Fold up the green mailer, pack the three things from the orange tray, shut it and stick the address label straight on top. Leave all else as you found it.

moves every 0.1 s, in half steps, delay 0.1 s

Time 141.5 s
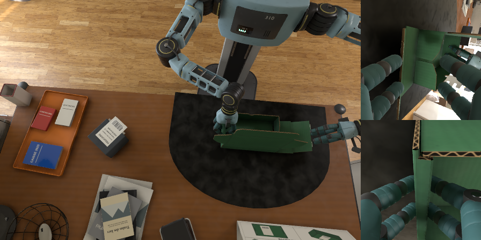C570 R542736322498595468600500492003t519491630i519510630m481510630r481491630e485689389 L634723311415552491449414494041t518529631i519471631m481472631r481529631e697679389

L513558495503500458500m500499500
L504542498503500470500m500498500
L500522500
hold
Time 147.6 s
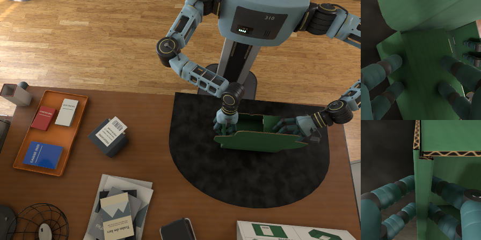C570 R542736322497595468600500492003t519491630i519510630m481510630r481491630e485688389 L599727314425562478435434538041t518529631i519471631m481471632r481530631e691674379

L484512499477470451500e473482469
L486514498477468451500
L487514496480466452500r500499500
L487516493480466452500r500498500
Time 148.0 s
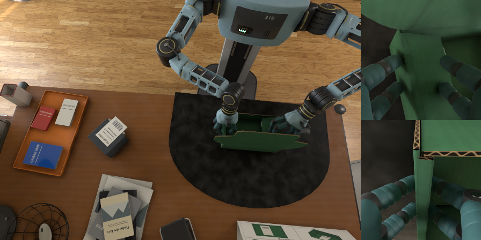C570 R542736322497595468600500492003t519491630i519510630m481510630r481491630e485688389 L596730314453577457412464532041t518529631i519471631m481471632r481531631e687670375

L489518492480464452500m500500499
L492518493479466454500
L496514493484474468500r500497501
hold
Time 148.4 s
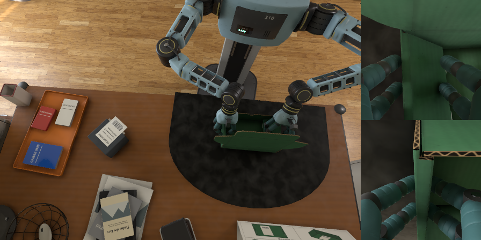C570 R542736322497595468600500492003t519491630i519510630m481510630r481491630e485688389 L595732313481580443402489518041t518529631i519471631m481471631r481531631e675665365

hold
Lr500497500
L502502499r500496500
hold
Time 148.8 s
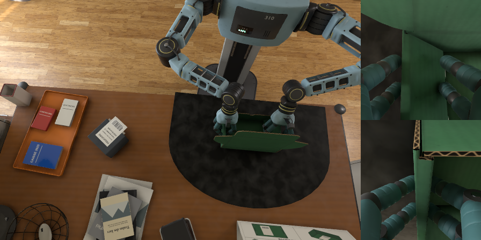C570 R542736322498595468600500492003t519491630i519510630m481510630r481491630e485688389 L595733312490578439401497512042t518529631i519471631m481471631r481530632e671665362

Lt500495500i500505500m500504500r500497499
L504502498496498497500r500499499
L505504497492498497500t500495500i500505500m500504500
L505506497488498499500t500495500i500499500m500499501r500499500
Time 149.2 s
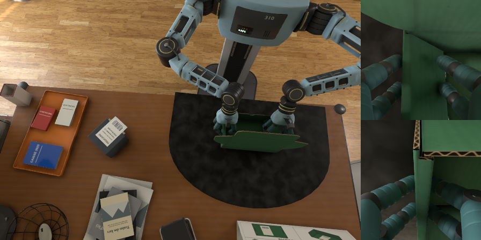C570 R542736322498595468600500492003t519491630i519510630m481510630r481491630e485688389 L595733312491578438401497512034t518524631i519474631m481474631r481531631e671665362

L507506496487498500500t500495500m500498500r500499500
L507506496486498498500t500495500i500498500m500498500r500499500
L507506496486498498500t500495500r500499500
L507506496486498498500t500495500r500499500
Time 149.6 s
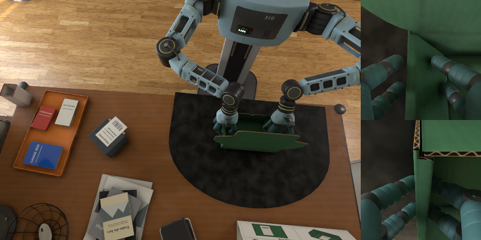C570 R542736322498595468600500492003t519491630i519510630m481510630r481491630e485688389 L597733311492573432401498511029t518518631i519473631m481472631r481533631e671666362

L507506496486498498500t500495500r500499500
L505506497488498499500r500499500
L505508497491500500500t500489495i500518495m500517495r500482496
L508508498491500500500t500479489i500534486m500534487r500465488
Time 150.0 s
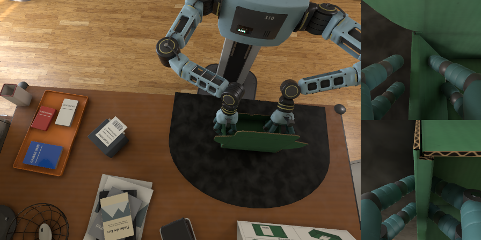C570 R542736322498595468600500492003t519491630i519510630m481510630r481491630e485688389 L597734311492568427400500510026t518515632i519473631m481472631r481533631e671667362

L508508498491500500500t500472482i500541476m500541477r500456478
L507506501t500476485i500532481m500530482r500469485
Li500530481m500528483r500471486
Lr500474487
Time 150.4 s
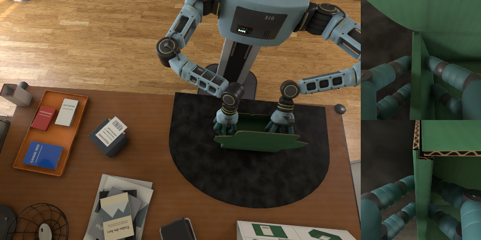C570 R542736322498595468600500492003t519491630i519510630m481510630r481491630e485688389 L598735310492564424401500510006t519509628i519487628m481487627r481516628e672669362

Lt500478487r500480490
Li500526483m500524485r500488494
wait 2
L498508501498498501500t499485493i500520489m500518491r500495499
L499514503t499489495i500514493m500511495r500503501
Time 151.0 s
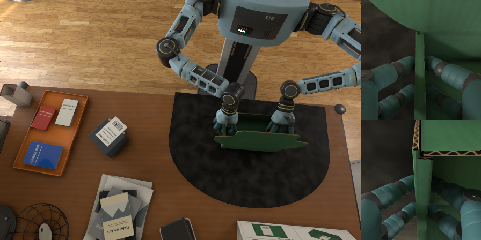C570 R542736322498595468600500492003t519491630i519510630m481510630r481491630e485688389 L599735310492564424401501511003t519508628i519489627m481490626r481509626e672669362

L501520502496498502500t500492497i500510496m500507498r500507503
L500524500t500493498i500507497m500504499r500509503
L498528501496500502500t500494498i500503498m500501500r500500499
L500532500i500503499r500499499e492510493
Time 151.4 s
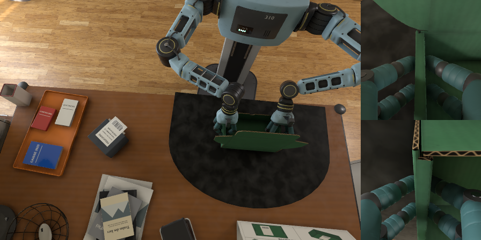C570 R542736322498595468600500492003t519491630i519510630m481510630r481491630e485688389 L599736310492562422401501510004t519509628i519489627m481489627r481515628e672670361

Lt499495498i500502499m500501500r500499499
L502528499494498501500t499496499i500502500m500501500r500502501
Lt500492498i500506499m500505499r500498500
Lt500493499m500505499r500498500
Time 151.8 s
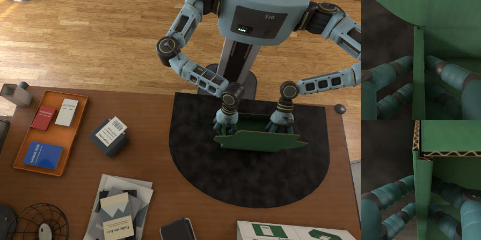C570 R542736322498595468600500492003t519491630i519510630m481510630r481491630e485688389 L599737311492565424401500510006t519509628i519487628m481487628r481515628e671669361

hold
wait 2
R498510501t500519490i500472483m500470481r500529481 L503518496491498500500t500492497i500508498m500507498r500498500
R498506501t500517491i500474485m500472484r500527484 L501512497494498501500t500488495i500514495m500512495r500492497
R499502503t500516492i500476487m500474485r500525485 L499506498496500500500i500514494m500513495
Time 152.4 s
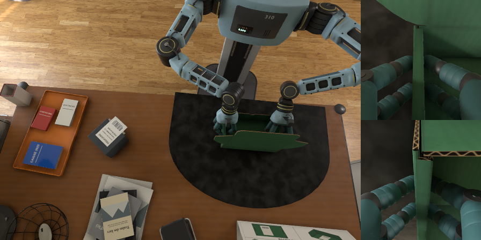C570 R542736322498595468600500492003t519491630i519510630m481510630r481491630e485688389 L598737311491565424401499511005t519508630i519487628m481487628r481513627e671669361

R495498503500500500500t500515493i500477488m500475487r500524487 L496500500498500501500t499486494i500516493m500515494r500492497
R476496505t500514493i500478488m500476487r500523487 L477496503
R453494508i500478489r500522488 L453494504
R424494509t500514494i500479489m500477488 L423494508
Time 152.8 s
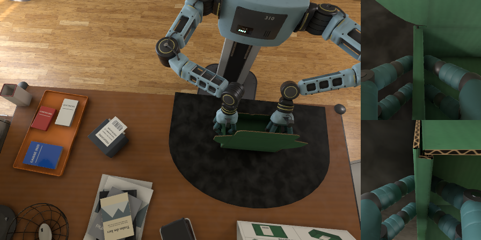C570 R541736323498595468600500492003t519491630i519511630m481510631r481491630e484688390 L598737311491566425401499511004t519507630i519487629m481488628r481509627e671669361

R405496512t500513494r500521488 L404496510e402494458
R396498512 L395496513e397498460
R395498513 L395498513e393502467
R400498510 L399498513
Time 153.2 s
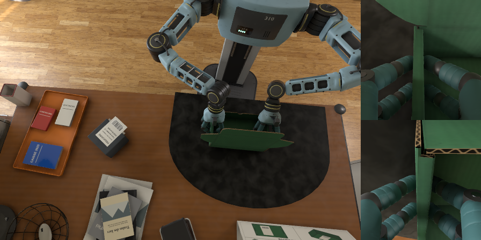C570 R527735324498595468600500492004t519491630i519511630m481510631r481490630e475688397 L583736312491565425401500511004t518508630i519487629m481488629r481509627e657668355

R409500510 L407500511
R413500510 L413500510
R417500508 L415500509
R418500510 L418498510
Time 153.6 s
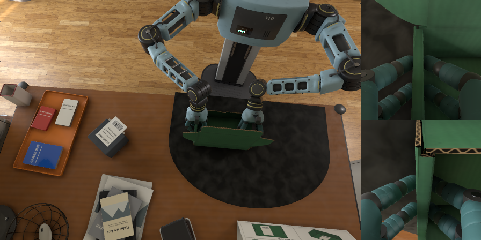C570 R510735325498595468600499492004t519491630i519511630m481510631r481490630e467687405 L566736314492565425401500511004t518507630i519487629m481488629r481509627e641669351

R420500509 L420500509
R431502510 L433502509
R447504507i500480490m500478489r500521489 L447504507
R471504504 L471504504
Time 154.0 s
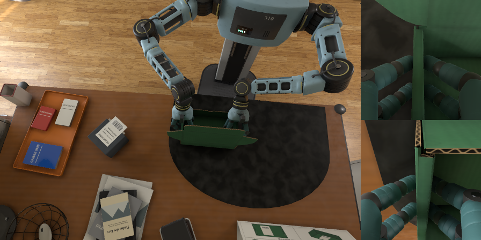C570 R496735327498595468600499492004t519491630i519511630m481510631r481490630e462687412 L552736315492565425401500511004t518507630i519487629m481488629r481509627e628672351

R487502502
hold
hold
hold
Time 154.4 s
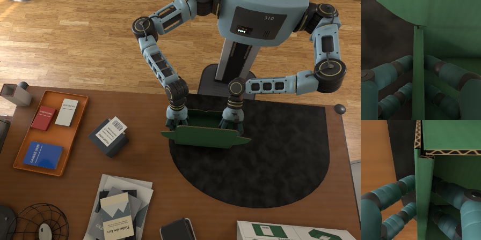C570 R492736327498595468600500492004t519491630i519511630m481510631r481490630e461687414 L548737315491565425401500511004t518507630i519487629m481488629r481509627e624673351

hold
R504500503
R505498502
hold
hold
L503498501500500500500
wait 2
